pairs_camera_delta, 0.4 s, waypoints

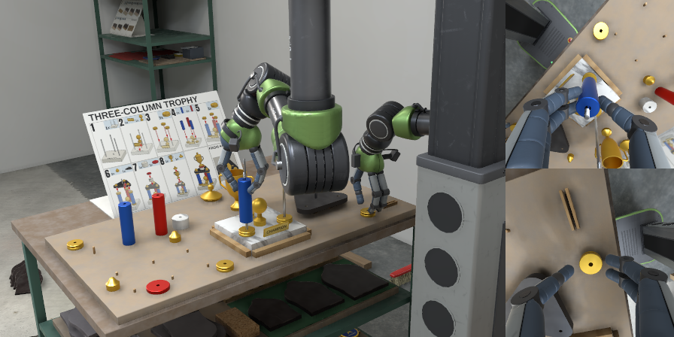R 288 85 1540, 4 95 31, 42 27 -87, 45, tips 0 -32 145, 12 31 146, -12 31 147. L -20 37 1368, 5 95 31, -97 -3 26, 20, tips 0 19 145, 12 -19 146, -12 -18 146. Base. Camera 638, -4 -95 -32

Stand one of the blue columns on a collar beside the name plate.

R: position x=+0 y=+0 z=+0 grip=+1 thumb thumb_x=+0 thumb_y=+0 thumb_z=+0 index index_x=+0 index_y=+0 index_z=+0 middle middle_x=+0 middle_y=+0 middle_z=+0 | L: position x=+1 y=+18 z=+6 rotation rx=+0.2 ry=+0.0 rz=+0.1 grip=-15 thumb thumb_x=+0 thumb_y=-12 thumb_z=-4 index index_x=+0 index_y=+11 index_z=-4 middle middle_x=+0 middle_y=+9 middle_z=-3 | base forward=+0 left=+0 turn_left=+0.0
